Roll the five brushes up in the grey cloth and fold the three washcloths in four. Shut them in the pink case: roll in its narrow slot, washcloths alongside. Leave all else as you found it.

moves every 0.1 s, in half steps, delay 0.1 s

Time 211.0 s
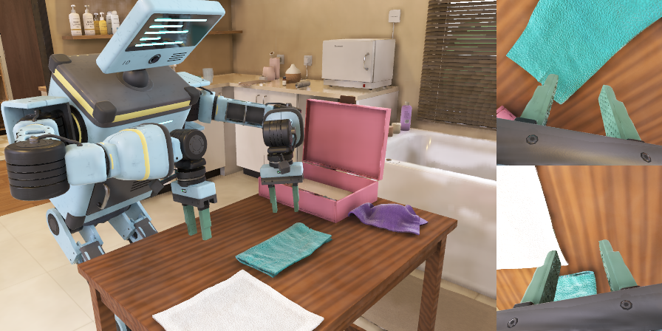C518 R468613470509599489432514572046e405555425 L523619514509599490402511518049e529572595

hold
hold
L500500493502492501503
L502500487501484503500
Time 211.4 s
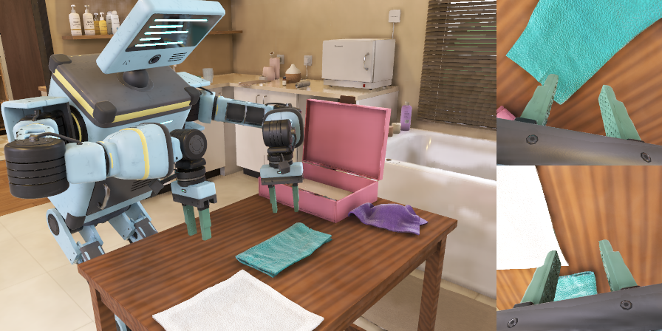C518 R468613470509599489432514572046e405554425 L523619513509599490402511516052e529573595

L502504480502474504500
L502508477504466505500
L500510476503464507500
L500512476501464506503e494502469
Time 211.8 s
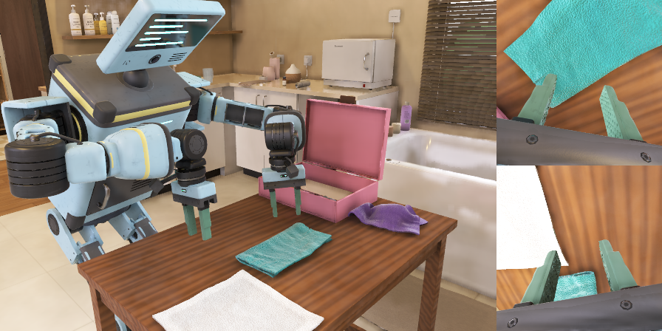C518 R468613470509599489432514572046e405554425 L523620509507600494400507493052e528574588

L499514477502464504500
L499516477504464505500
L499518477503464507500
L498520479501464506503
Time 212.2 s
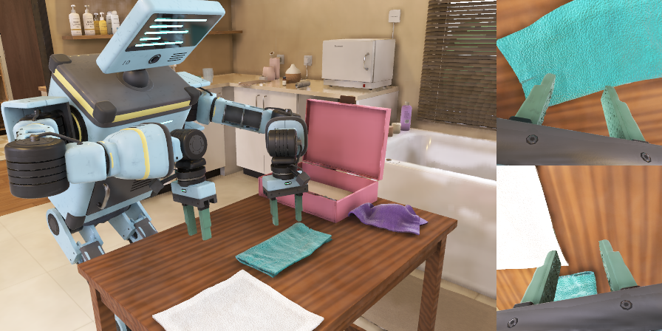C518 R468613470509599489432514572046e405554425 L523623504505600497405504470055e527575583

L496522481501464506500
L496522481503464507500
L496522481502464504500
L494524481501464503500
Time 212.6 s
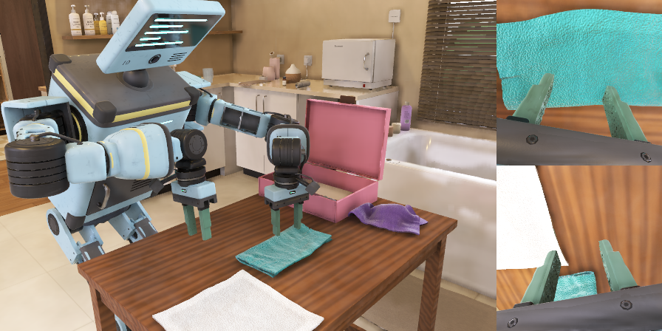C518 R468613470509599489432514572046e405554425 L522628500500600499416500445058e525578578

L496528485499468502500
L498530489500472500500
L499534494500484500500e495510494
L498536499500494500500
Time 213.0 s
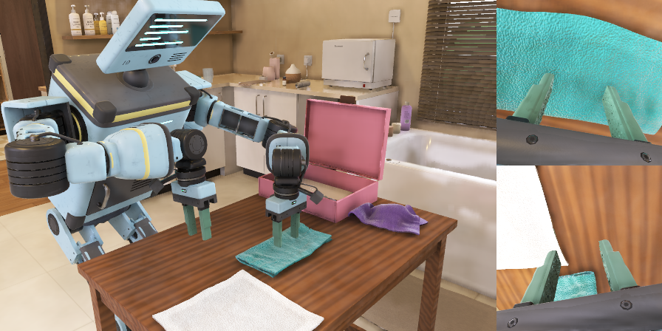C518 R468613470509599489432514572046e405554425 L521634497500600500431500428058e522582574

L500522500
L500510500
L500502500
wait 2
L500504500
L500506500
hold
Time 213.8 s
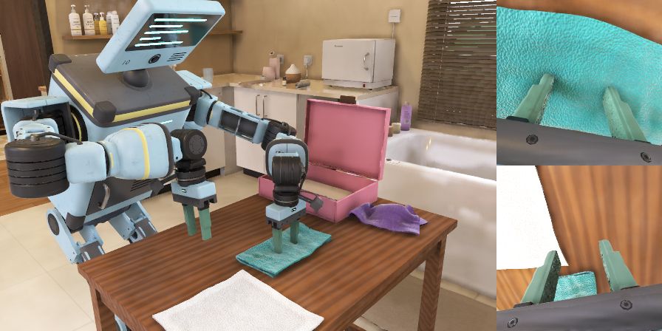C518 R468613470509599489432514572046e405554425 L521638497500600500432500427058e522583574

L500506500
hold
L500508500
hold
L500506500500500500490
L500508500
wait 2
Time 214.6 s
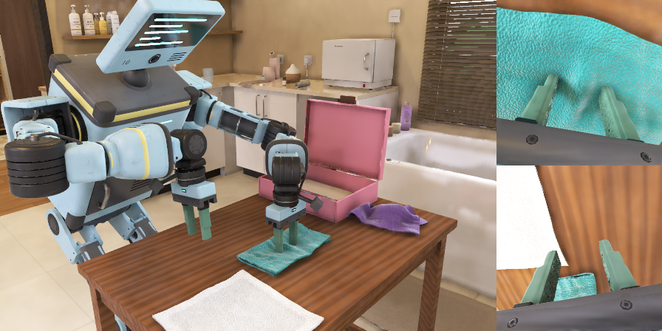C518 R468613470509599489432514572046e405554425 L521638497500600500432500427048e522583574

L500506500500502500490
hold
L499508502
hold
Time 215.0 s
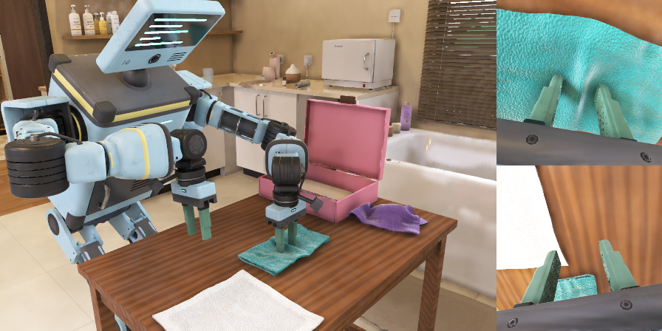C518 R468613470509599489432514572046e405554425 L521638497500600499431500427039e522583574

L499508502502500501490
hold
L502508501500500500497
hold
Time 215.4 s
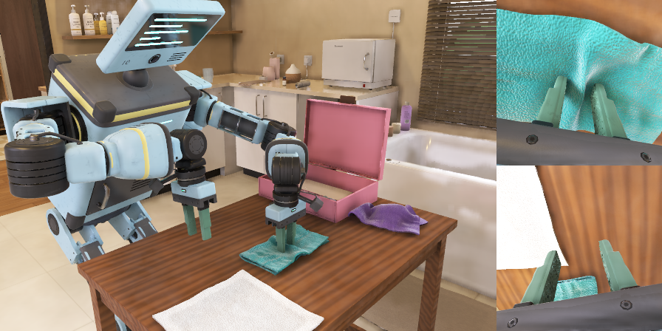C518 R468613470509599489432514572046e405554425 L521638497500600500431500427027e522583574

L501508503500500500490
hold
hold
hold
L499508502502500501491
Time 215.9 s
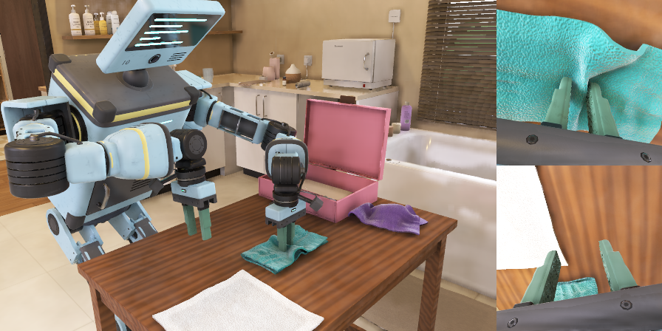C518 R468613470509599489432514572046e405554425 L521638497500600499432499427019e522583574

L499508502502500501491
L501508503502502501493
L501508503500502500493
L499508502500500500494
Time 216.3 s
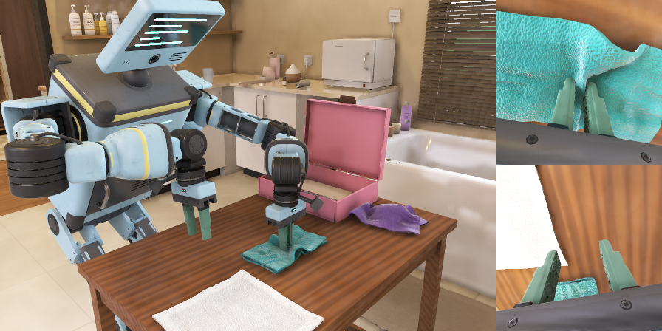C518 R468613470509599489432514572046e405554425 L521638497500600499431499427011e522583574

L499508502502500501494
L499508502502500501495
hold
hold
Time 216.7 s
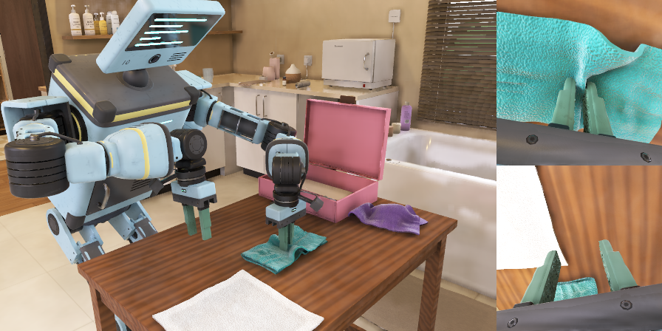C518 R468613470509599489432514572046e405554425 L521638497500600499431499427011e522583574

hold
L499496502
L499482502503502499500
L502464501
L502448501
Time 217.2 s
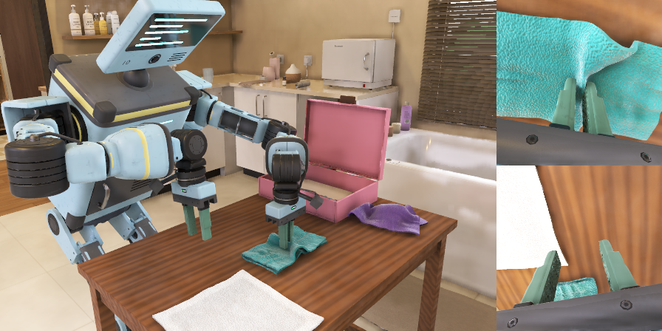C518 R468613470509599489432514572046e405554425 L521635497500600500431500428009e522583574

L502442501
L499442502500498500500
L499444502502496501500
L501444503502496501500
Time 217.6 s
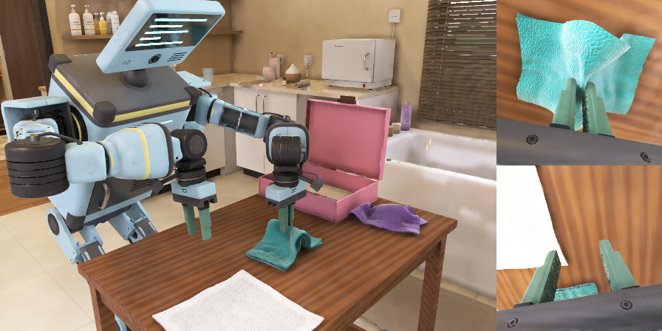C518 R468613470509599489432514572046e405554425 L521623497500600500432500427009e523578574

L501444506501492498500
L502446508500486500500e508470503
L502450511500484500500e508470506
L503458514500486500500e509468511
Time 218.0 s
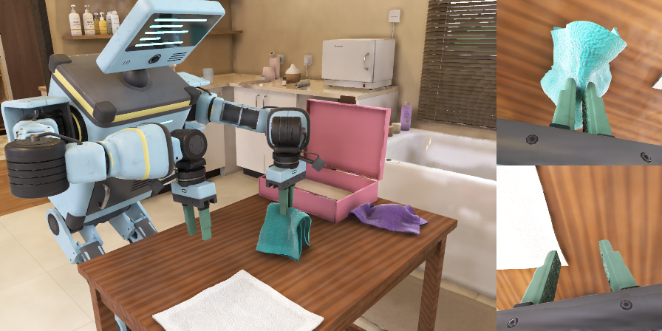C518 R468613470509599489432514572046e405554425 L521611499500600500437500422009e524572574

L502468511500488500500e508470510
L503478509500492500500e506476509
L502490504e502488504
L502496501500498500500e501492498
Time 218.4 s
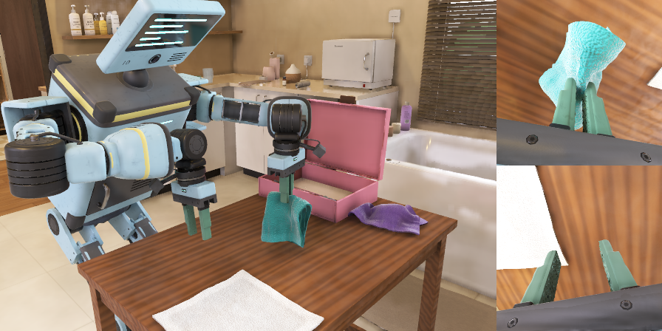C518 R468613470509599489432514572046e405554425 L522605501500600500443500418009e526566576

Le500498500
hold
hold
hold
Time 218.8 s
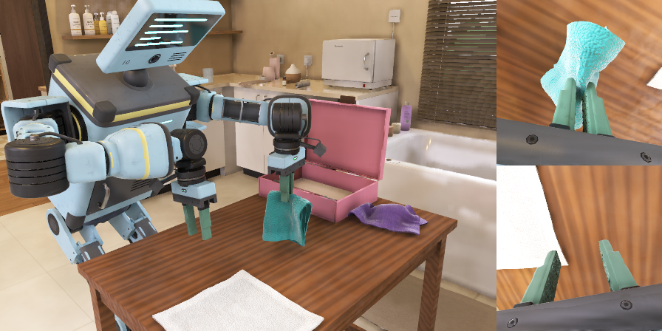C518 R468613470509599489432514572046e405554425 L522605501500600500443500418009e526565576

hold
hold
hold
hold
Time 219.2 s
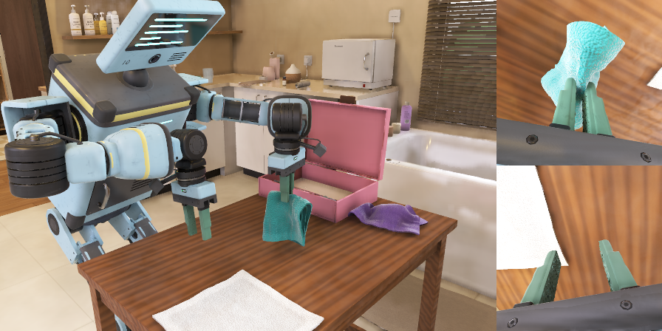C518 R468613470509599489432514572046e405554425 L522605501500600500443500418009e526565576

hold
hold
hold
hold
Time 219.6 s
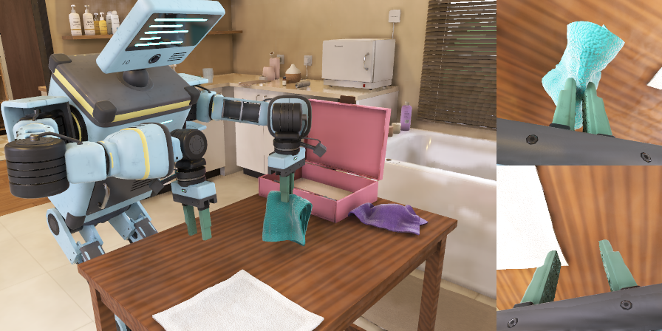C518 R468613470509599489432514572046e405554425 L522605501500600500443500418009e526565576

hold
hold
hold
hold
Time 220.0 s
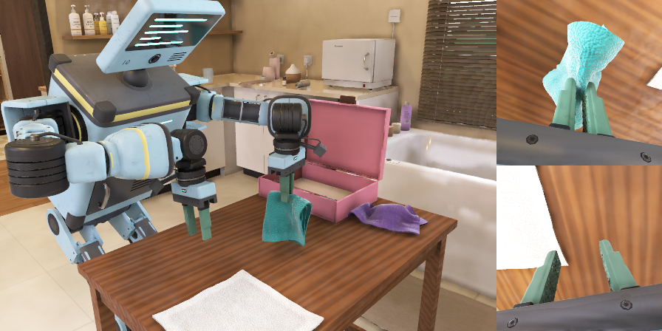C518 R468613470509599489432514572046e405554425 L522605501500600500443500418009e526565576

hold
hold
hold
hold
hold
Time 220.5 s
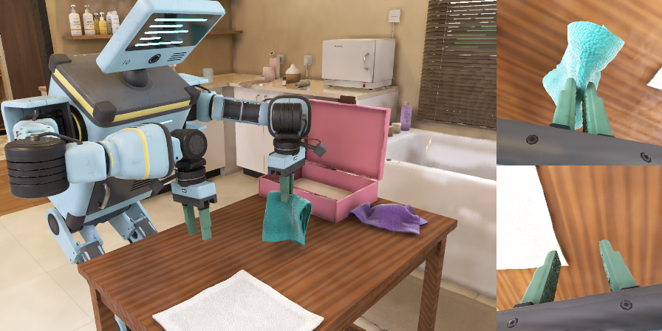C518 R468613470509599489432514572046e405554425 L522605501500600500443500418009e526565576

L504490508500492500500
L510478517498486499500e508478520
L515466527497480498500e512466532
L520458534497476498500e512468540
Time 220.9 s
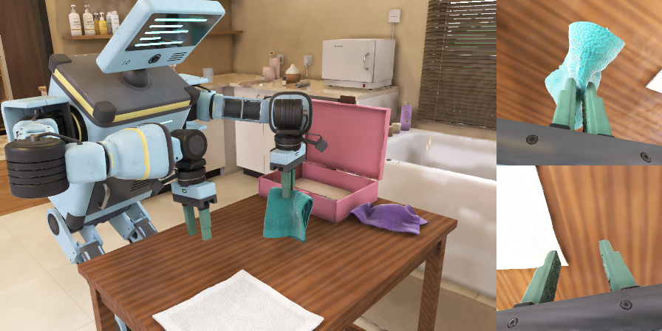C518 R468613470509599489432514572046e405554425 L523602503501600499449500414009e527564578

L523460538497474498500e510476538
L524464539497472498500
L527472538497472498500
L529478539497472498500
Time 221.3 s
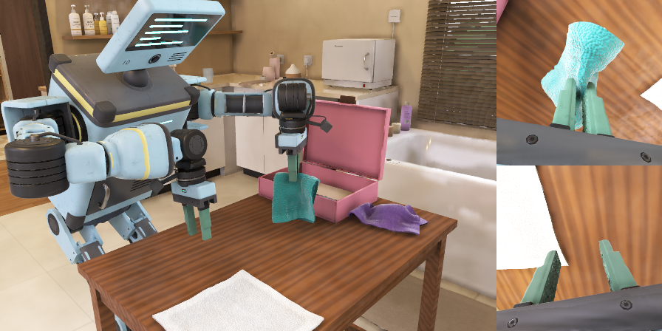C518 R468613470509599489432514572046e405554425 L528594511503600497467498406009e529558587

L529482539497474498500
L530484540496474499500
L532486542494472498500
L534488543494472498500
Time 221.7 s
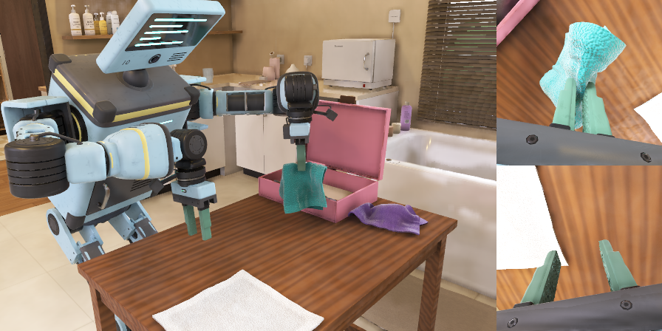C518 R468613470509599489432514572046e405554425 L535590520505600494486495401009e530557596

L535488544494474498500
L535490544496474499500
L537490545496474499500e497494547
L539492546495472497500e496492548
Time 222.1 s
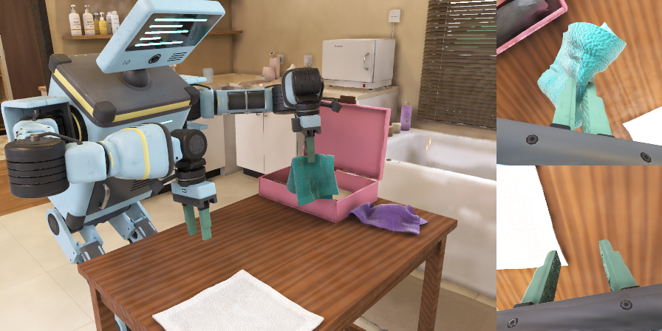C518 R468613470509599489432514572046e405554425 L542588530507599491506491401009e530557606

L539494546495472497500
L539494546494474498500
L540496547494474498500
L543498547494474498500
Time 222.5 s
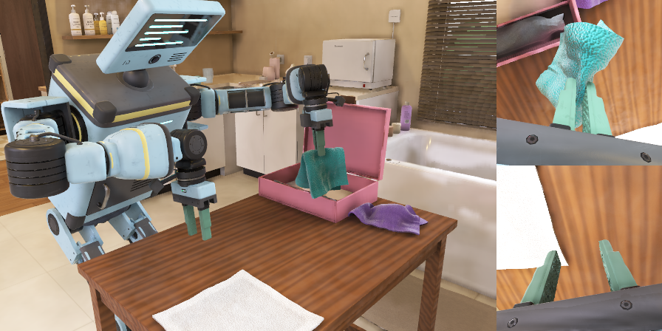C518 R468613470509599489432514572046e405554425 L551586540511599489525486404009e529557616

L546500549493474500500
L548500550491474499500
L550500551491474499500
L550500551491474499500
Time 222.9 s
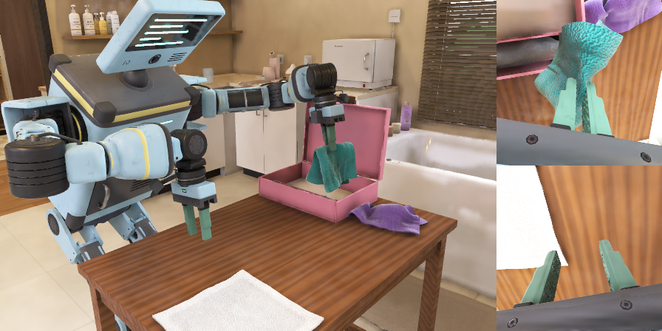C518 R468613470509599489432514572046e405554425 L560586550514598485543481412009e527558625

L551502552491474499500e487500537
L551502552490474498500e484496540
L552506551490476498500e485500536
L551510550490480498500e486510531
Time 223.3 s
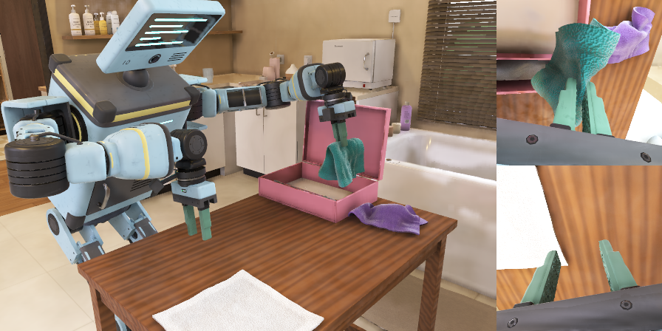C518 R468613470509599489432514572046e405554425 L571586562518597481558474423009e524558634

L547526545489484495500
L540540537488490492500
L523548523492494494500
L506550509493498495500
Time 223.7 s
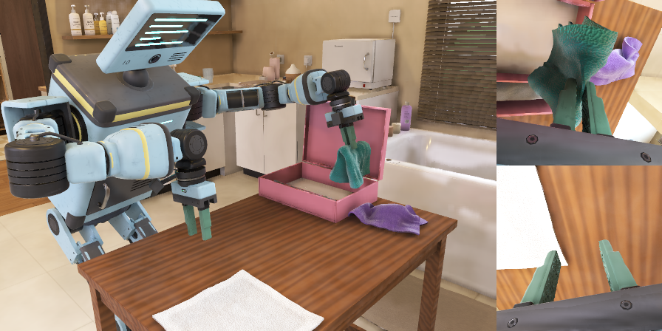C518 R468613470509599489432514572046e405554425 L581593571524594476565466432009e521560641

L498546499
L498536499497500498500
L500520500
hold
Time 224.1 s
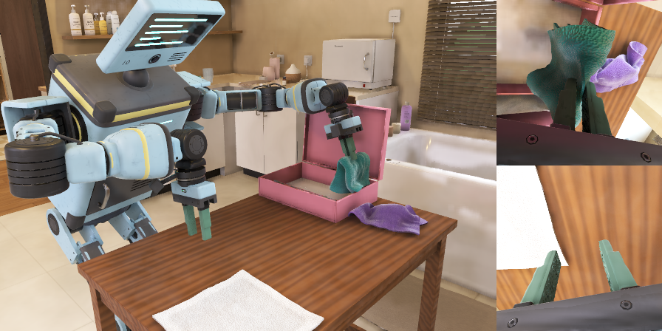C518 R468613470509599489432514572046e405554425 L581602571526593473564463433009e518563644

hold
hold
hold
hold
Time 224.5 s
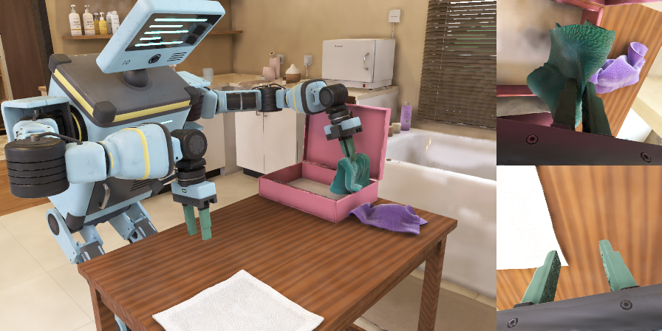C518 R468613470509599489432514572046e405554425 L581602571526593473564463433009e518563645

hold
hold
hold
hold
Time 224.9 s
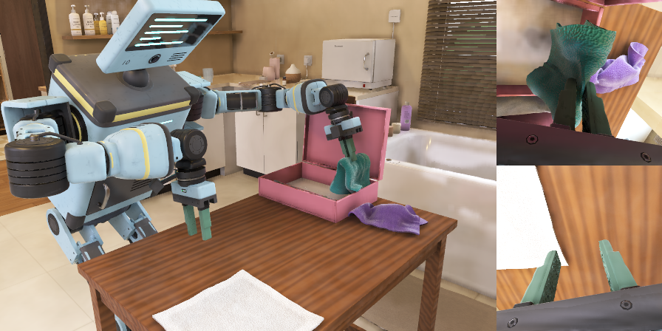C518 R468613470509599489432514572046e405554425 L581602571526593473564463433009e518563645

hold
L493506507498500499500
L484516516498500496500
L477526526496500495500
L473534528493500495500
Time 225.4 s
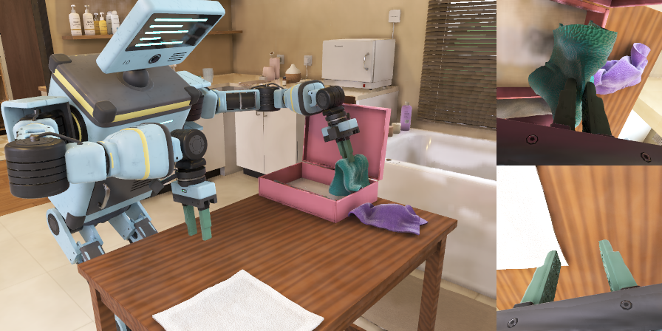C518 R468613470509599489432514572046e405554425 L578605574528592472563461433009e515563650

L473540528493500495500
L475542526493500495500
L472536527493500495500
L468530532495500497500
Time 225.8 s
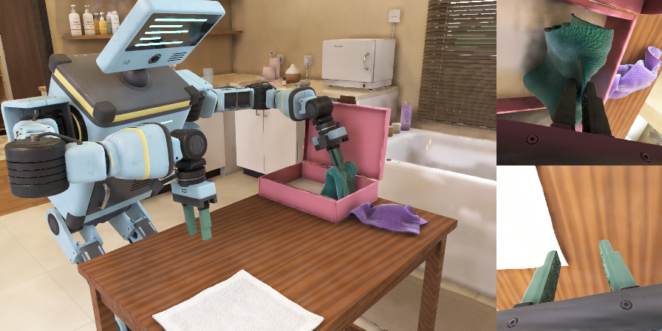C518 R468613470509599489432514572046e405554425 L573613579531590468562456435008e510562656

L465524537
L463520540498500499500
L463518540
L463516540501500503500
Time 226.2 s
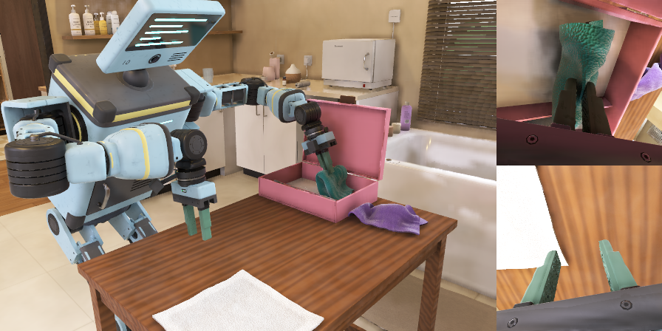C518 R468613470509599489432514572046e405554425 L566618587532589467561454436008e502558664

L465514537502500504500
L470510533503500502500
L476508525e476490517
L483506517502500501500e481496514
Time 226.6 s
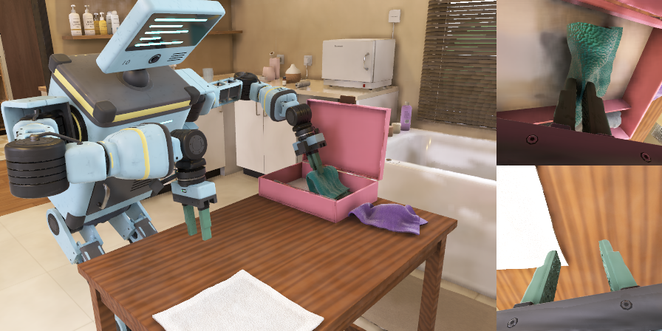C518 R468613470509599489432514572046e405554425 L558621595531590468562456435009e495553670

L492502509
hold
L500500500
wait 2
L499502502
L492508509503500502500
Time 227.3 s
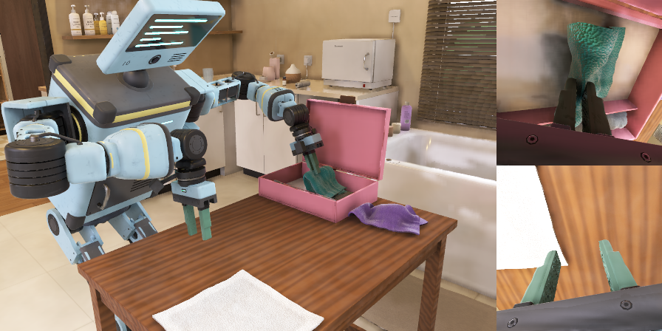C518 R468613470509599489432514572046e405554425 L557621596530590469562456435009e492552671

L484514516504500505500
L475522522505500506500
L469526527509500508500
L468526529512500511500
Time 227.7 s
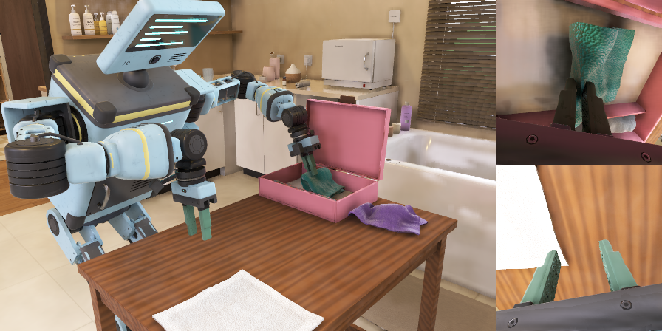C518 R468613470509599489432514572046e405554425 L554624599528592471563460434009e491551672

L472524527514500512500
L473522525514500512500
L474520523513500514500
L476518525513500514500
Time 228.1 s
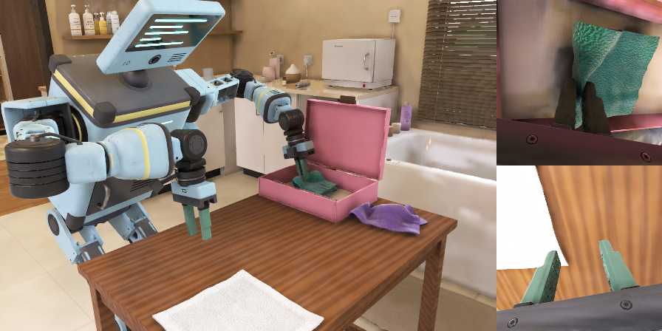C518 R468613470509599489432514572046e405554425 L547629605520596480566471431008e490550672

L477516523514500512500
L481512521514500512500
L483510517512500511500
L487508515509500508500
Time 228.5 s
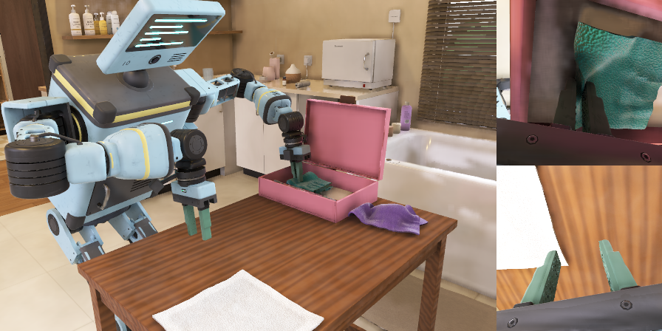C518 R468613470509599489432514572046e405554425 L542633610512599489568484429008e491550672

L490508510505500506500
L495506507
L498504503503500502500
hold
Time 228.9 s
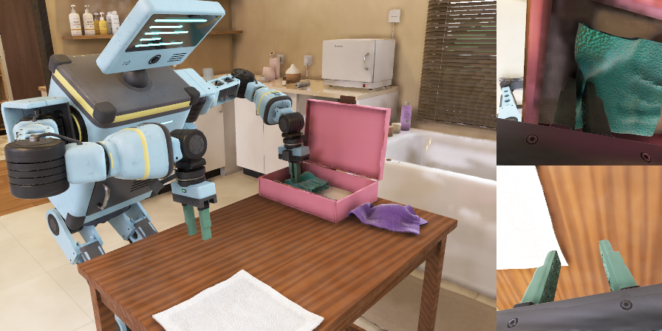C518 R468613470509599489432514572046e405554425 L540634612508599492569489428008e491550672

hold
L499500502500500500514
L499496502
hold
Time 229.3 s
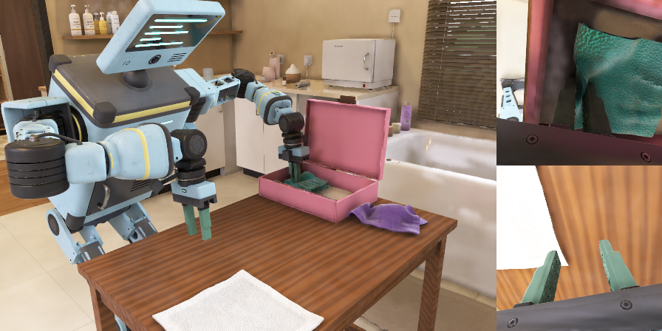C518 R468613470509599489432514572046e405554425 L540634612507600493569490428016e491550672

hold
hold
hold
hold
L500480500502500501503
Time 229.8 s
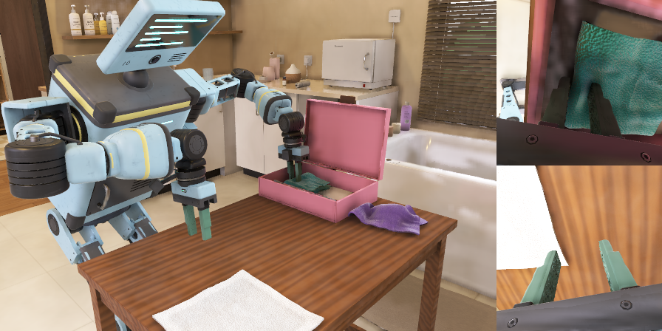C518 R468613470509599489432514572046e405554425 L540633612507600493569490428022e491550672

L499458502502500501506e492500504
L498434496503506502500e492502504
L500420490505512503503
R500502500502500501500 L500426483507518505500
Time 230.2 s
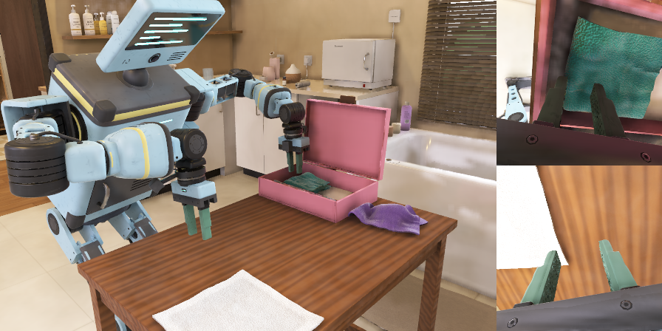C518 R468613470509599489432514572046e405554425 L540623612506600495567492426031e490550673

L501440474505522503500
L500456468503526502500
L498464464503528502504
L495470458503530502500
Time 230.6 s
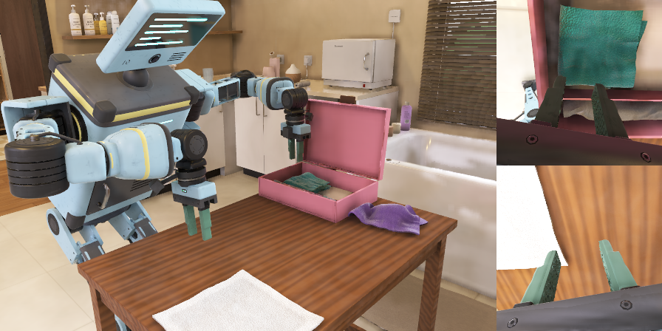C518 R468613470509599490432513572046e405554425 L540610606503600498553496415035e493551671

L493474451503530502500
L492478445502530501500
L489482442502530501504
L490488444503526502500
